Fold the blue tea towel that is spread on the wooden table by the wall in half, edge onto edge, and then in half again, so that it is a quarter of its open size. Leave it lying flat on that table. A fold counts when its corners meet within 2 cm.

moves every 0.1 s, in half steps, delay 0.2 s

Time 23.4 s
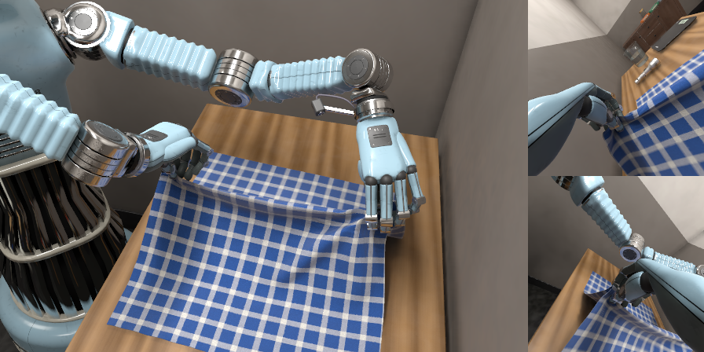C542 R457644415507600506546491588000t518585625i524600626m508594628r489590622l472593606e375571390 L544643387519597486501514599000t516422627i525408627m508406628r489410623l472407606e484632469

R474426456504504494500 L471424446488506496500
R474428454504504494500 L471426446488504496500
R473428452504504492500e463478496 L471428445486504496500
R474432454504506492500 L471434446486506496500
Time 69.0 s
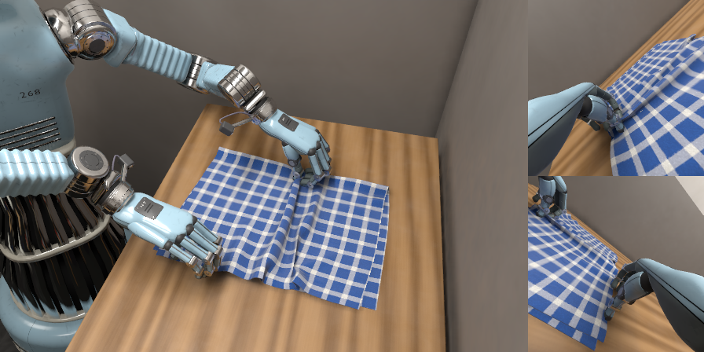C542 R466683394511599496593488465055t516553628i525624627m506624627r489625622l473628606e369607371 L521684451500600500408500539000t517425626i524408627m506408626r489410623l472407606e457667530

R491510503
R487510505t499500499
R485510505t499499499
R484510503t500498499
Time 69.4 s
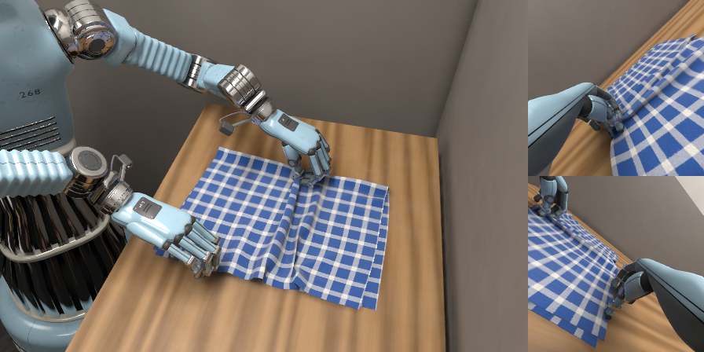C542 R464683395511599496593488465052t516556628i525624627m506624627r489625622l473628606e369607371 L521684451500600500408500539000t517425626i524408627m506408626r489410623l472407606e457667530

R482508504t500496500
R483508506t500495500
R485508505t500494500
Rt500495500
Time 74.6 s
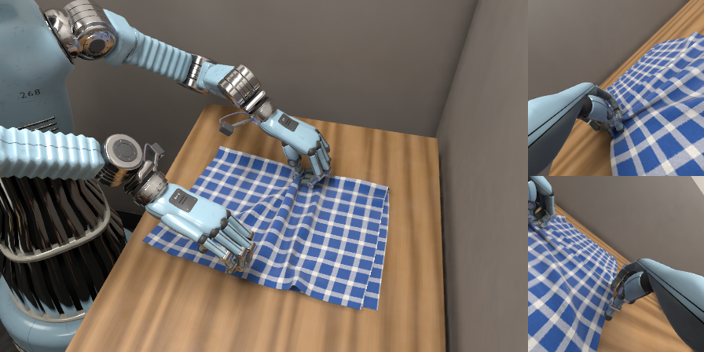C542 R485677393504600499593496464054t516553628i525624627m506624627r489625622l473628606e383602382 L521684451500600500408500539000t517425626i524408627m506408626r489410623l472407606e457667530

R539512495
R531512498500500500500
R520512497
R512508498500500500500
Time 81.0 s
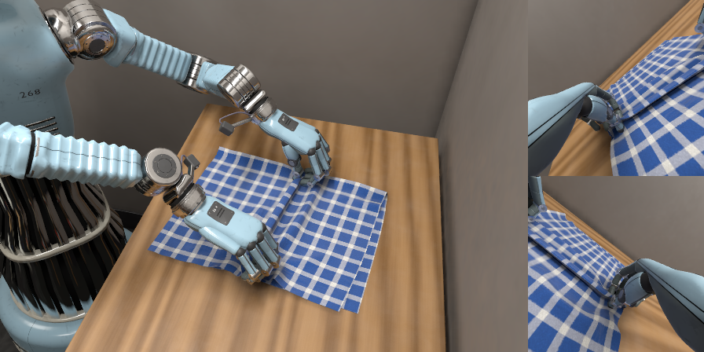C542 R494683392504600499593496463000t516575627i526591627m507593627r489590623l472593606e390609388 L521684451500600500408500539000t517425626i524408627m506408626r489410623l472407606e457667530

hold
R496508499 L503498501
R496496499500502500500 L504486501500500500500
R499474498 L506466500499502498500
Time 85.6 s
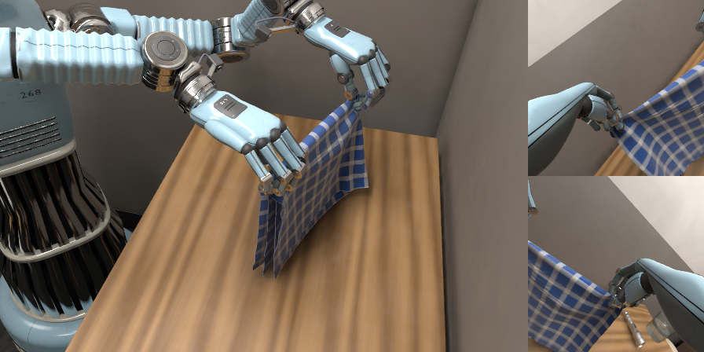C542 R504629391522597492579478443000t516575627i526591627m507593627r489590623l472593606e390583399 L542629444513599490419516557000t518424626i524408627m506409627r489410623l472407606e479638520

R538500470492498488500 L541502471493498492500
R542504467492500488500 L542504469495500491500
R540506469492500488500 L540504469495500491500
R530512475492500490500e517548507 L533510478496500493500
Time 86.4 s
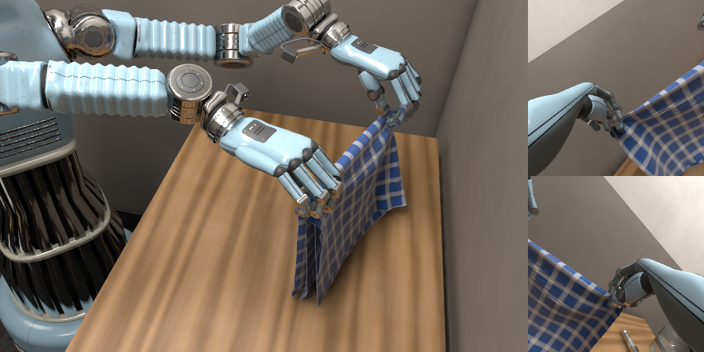C542 R518632381533593484576464446000t516575627i526591627m507593627r489591623l472593606e398597403 L556632434521597485421526555000t518424626i524408627m506409627r489410623l472407606e480640513

R450522532508500512500 L449524536507500508500
R438520542510500516500 L439524544508500510500
R432524548510500516500 L435524550506502511500
R430528549506500513500 L433528550501506510500
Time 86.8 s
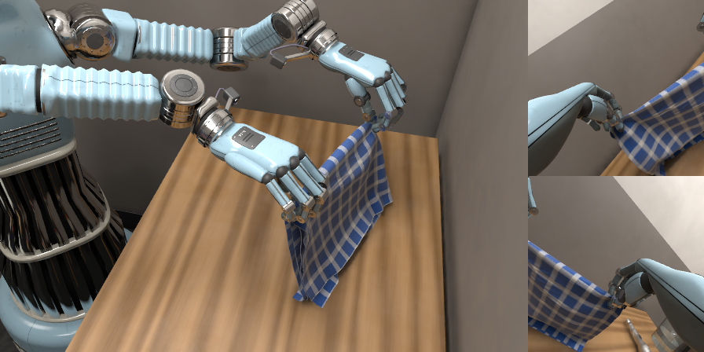C542 R507639389525596489578473444000t516575627i526591627m507593627r489590623l472593606e393592397 L545638441516598488419520556000t518424626i524408627m506409627r489410623l472407606e476645521

R432532548503500509500 L435534550497506510500
R440534541503500508500 L441534545496506508500
R450532534503500508500 L452532538498506507500
R462524524 L465524527498504507500
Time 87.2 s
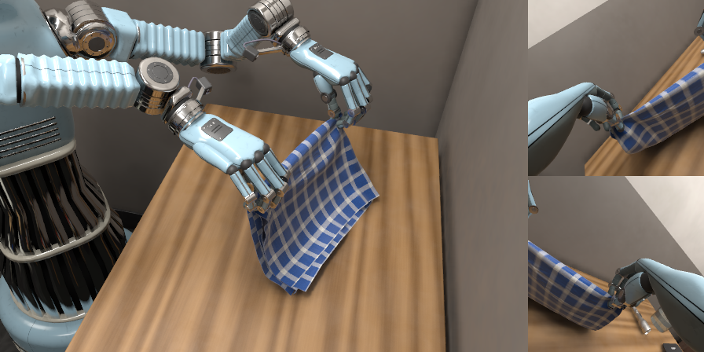C542 R495644398520598492580479443000t516575627i526591627m507593627r489590623l472593606e388587393 L533644451510599486420516558000t518424626i524408627m506409627r489410623l472407606e467654530

R474516517499500504500 L477516518
L489508510501502502500
R494504502
hold
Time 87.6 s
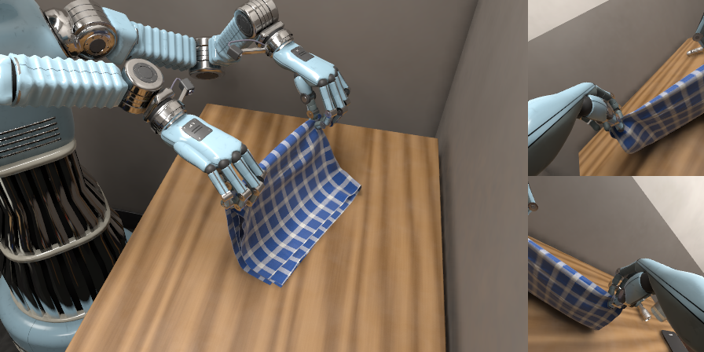C542 R488649403517598492580481443000t516575627i526591627m507593627r489590623l472593606e387587392 L526649456507599485422515560000t518424626i524408627m506409627r489410623l472407606e462658533

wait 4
L498500501
hold
hold
hold
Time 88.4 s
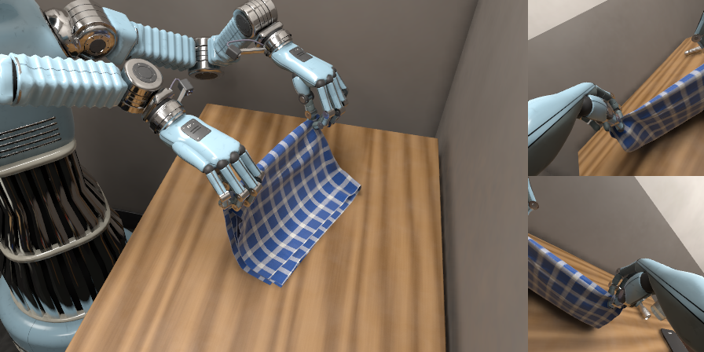C542 R488649403516598492580482443000t516575627i526591627m507593627r489590623l472593606e387587392 L526649456506599485422514561000t518424626i524408627m506409627r489410623l472407606e462658533

L501500502
R496504501 L497506503
R489514506 L490514508498500501500
R479530513501500502500 L482528515497502503500
R469544521501500504500 L472544522497504503500
R463556527501500504500 L463558529497504503500
R457564529499500504500 L457566534498504505500
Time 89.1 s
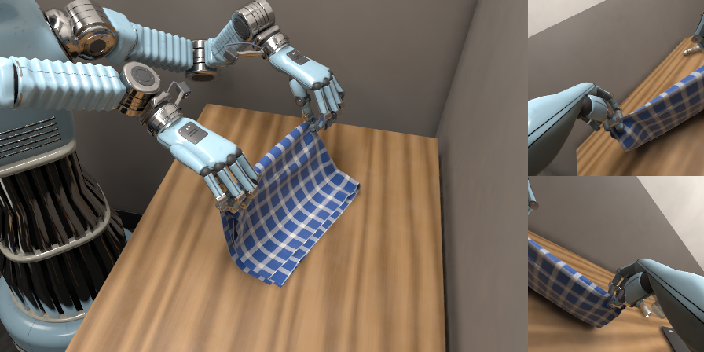C542 R485654405516598492580483443000t516575627i526591627m507593627r489590623l472593606e387589391 L523653458505598483422514561000t518424626i524408627m506409627r489410623l472407606e456663536

R454568533499500504500 L455568534497506505500
R454566533499500504500 L455568534496506506500
R456560532502500506500 L455562536496504506500
R456552532502500506500 L455554534497504505500
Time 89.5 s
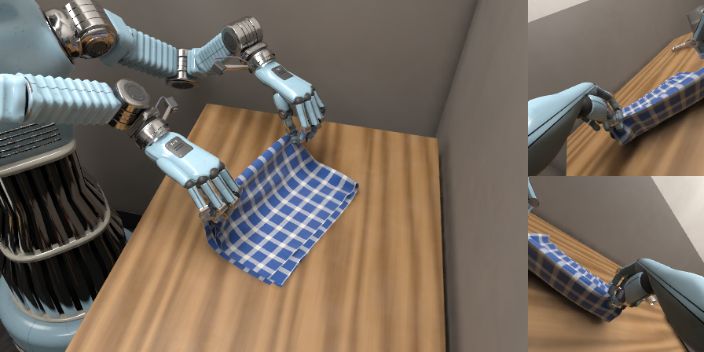C542 R475668412513599492581485443000t516575627i526591627m507593627r489590623l472593606e389595391 L513668464501598481424514564000t518424626i524408627m506409627r489410623l472407606e439672541

R457540529499500504500 L458542533497504505500
R460530526499500504500 L462532530497504505500
R466520524 L465522529497504505500
R469512521501500504500 L469512525497504505500
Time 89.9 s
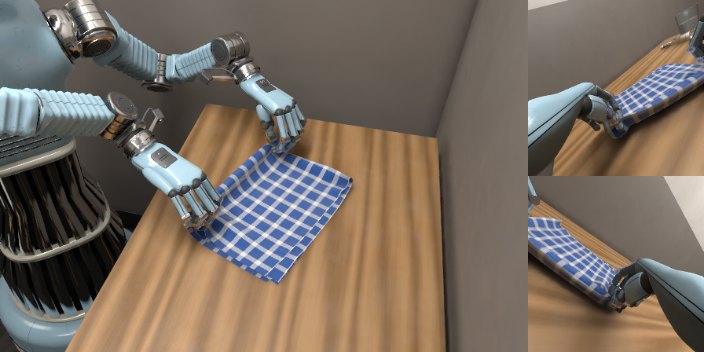C542 R466679419510599492581487443000t516575627i526591627m507593627r489590623l472593606e391599392 L504678471497598478426513566000t518424626i524408627m506409627r489410623l472407606e424676545

R472506518499500504500 L474508522497504505500
R478504516 L479504518
R484502510501500502500 L486502513
hold
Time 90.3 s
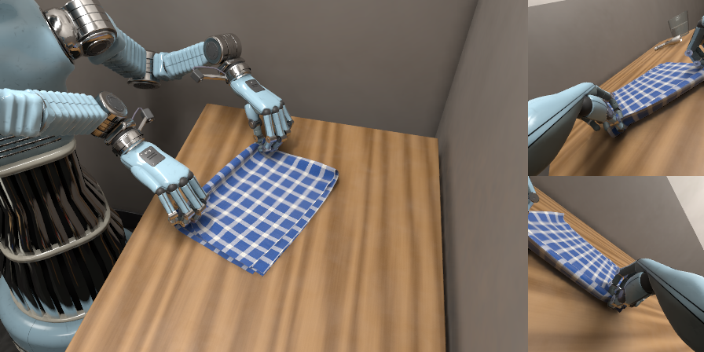C542 R459681423508599492581489443000t516575627i526591627m507593627r489590623l472593606e392600394 L498681476494597476427512568000t518424626i524408627m506409627r489410623l472407606e417675548

R497502499501500502500
hold
hold
Lt500490498i499507497m500502499r500498500l500498500
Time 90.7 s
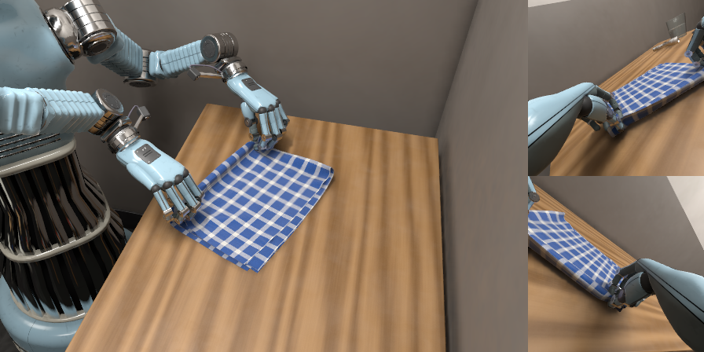C542 R458681424507599493581490442000t516575627i526591627m507593627r489590623l472593606e392600394 L496681477494597476427512568000t518424626i524408627m506409627r489410623l472407606e416675549

Lt499498500i500496499m501492500r499490501l499490501
Lt499507501i501485500m501486501r500486500l499484501
Lt498511500i500482500m500486501r500481500l500482500
Lt499512500i500484500m500485500r500486499l500486499
Lt500506500i500493500m500491500l501492499
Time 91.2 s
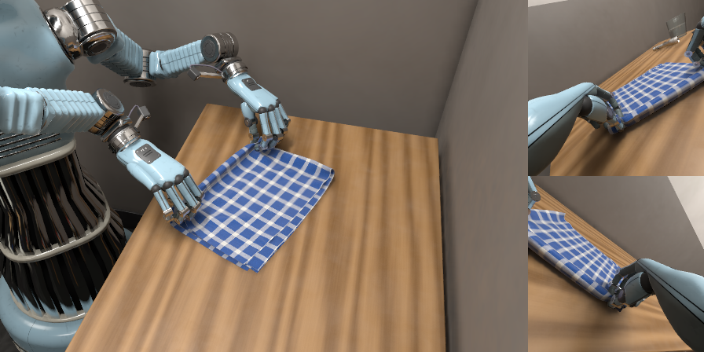C542 R458681424507599492581490442000t516575627i526591627m507593627r489590623l472593606e392600394 L496681477494597476427512568017t516429627i525395627m506397627r489395623l472392607e416675549

Lt500502500l501497499
hold
Lt500502498
Lt500498498
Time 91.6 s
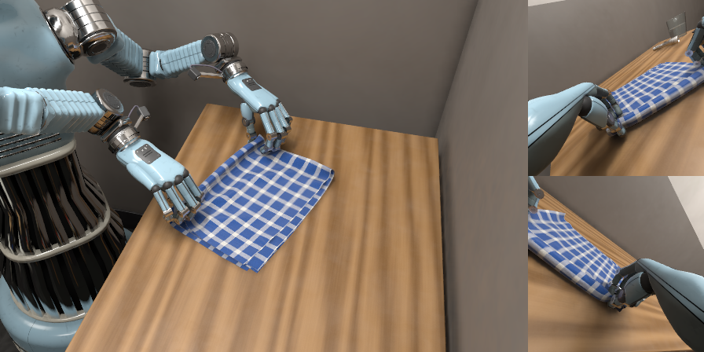C542 R458681424507599492581490442000t516575627i526591627m507593627r489590623l472593606e392600394 L496681477494597476427512568031t516435629i525387627m506388627r489387622l472384606e416675549

hold
Lt500499500i500502500m500501500r500506500l500506500
L496500501498500501500t500498500i500504500m500503500r500507500l500507500
L493500504494498500500i500503500l500506500
L487502511489496498500t500501500i500499500m500499500r500495500l500495500
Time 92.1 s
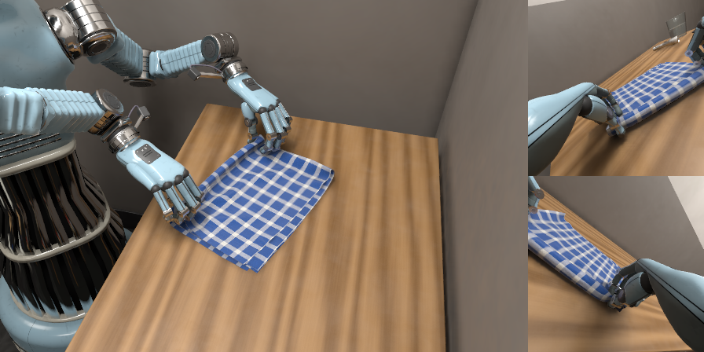C542 R458681424507599492581490442000t516575627i526591627m507593627r489590623l472593606e392600394 L496681477493597476427512568029t516434626i525388627m506388627r489390622l473387606e416675549

L480502515484492497500i500497500e442520484
L477502520480490496500e431522477
L475502521478490497500
L478498516482492498500
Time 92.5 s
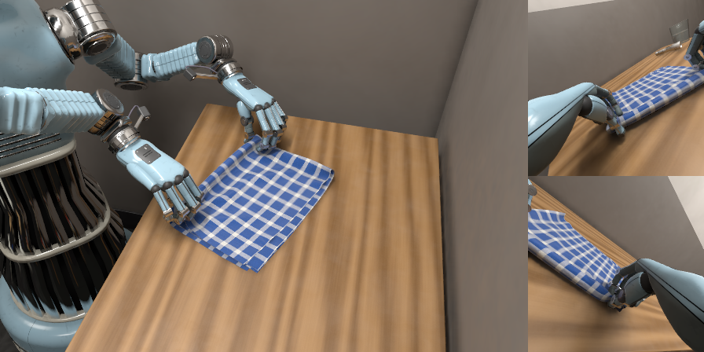C542 R458681424507599492581490442000t516575627i526591627m507593627r489590623l472593606e392600394 L492681480497593464424521562030t516434626i525388627m506388627r489387622l473385606e404678545

L484490510491498499500
L494474502496500499500
L503458497
L521450487502500499500
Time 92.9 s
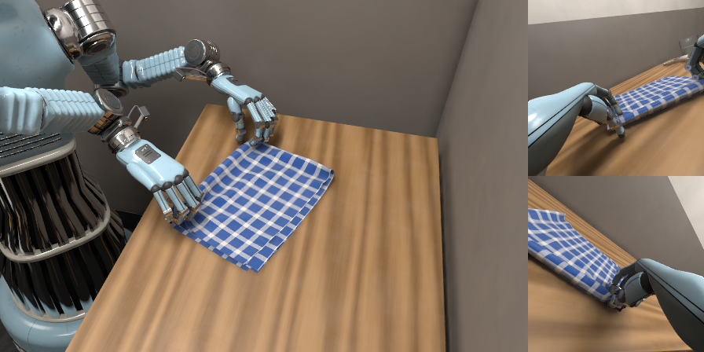C542 R458681424507599492581490442000t516575627i526591627m507593627r489590623l472593606e392600394 L489680482500590456422527557030t516434626i525388627m506388627r489387622l472384606e397679544

L544452474506498500500
L563458468510496499500
L570466464512496498500e609488497
R500500500 L574476462512496498500
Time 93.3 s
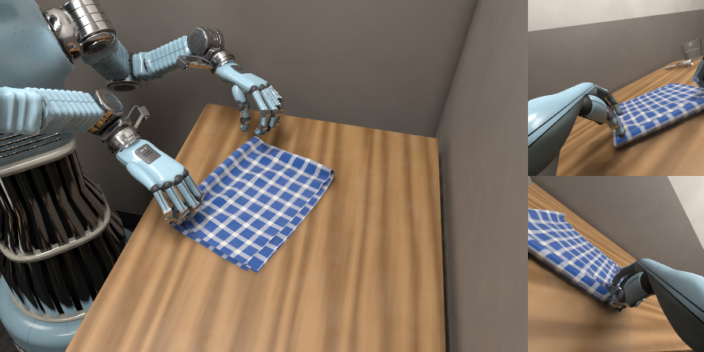C542 R458681424507599492581490442000t516575627i526591627m507593627r489590623l472593606e392600394 L496669479500591459422526557030t516434626i525388627m506388627r489387622l473384606e413676548

L576484462512496498500
L574492462513496495500
L568502464513496495500
L557508468511494496500
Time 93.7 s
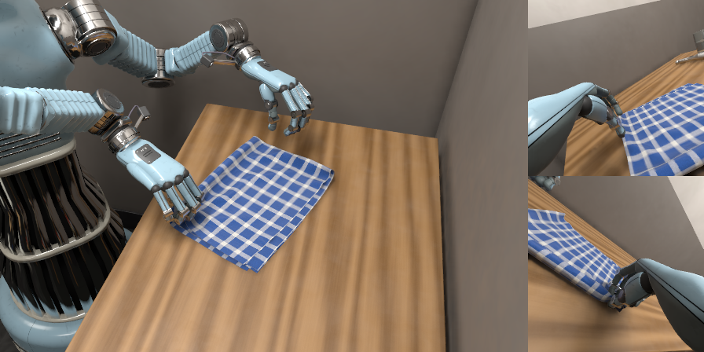C542 R458681424507599492581490442000t516575627i526591627m507593627r489590623l472593606e392600394 L515665470502595469421521557030t516434626i525388627m506388627r489387622l472384606e436671545

L546512474509496497500
L534510482508498497500
L521508488506498498500
L511506494504498499500
